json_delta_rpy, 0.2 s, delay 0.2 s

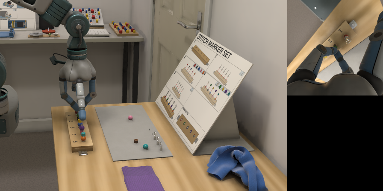R 361 -154 66, 1 0 -100, 100 -3 1, 0, tips 0 -3 155, 126 0 136, 0 6 154, -127 0 135. Base. Camera 204 -1452 580, 26 90 -34, 97 -26 4

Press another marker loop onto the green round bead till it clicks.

{"arm": {"position": {"x": 0.7, "y": 0.0, "z": 6.0}, "thumb": {"thumb_x": 0.0, "thumb_y": 0.0, "thumb_z": 1.0}, "middle": {"middle_x": 0.0, "middle_y": -3.3, "middle_z": -0.9}}}
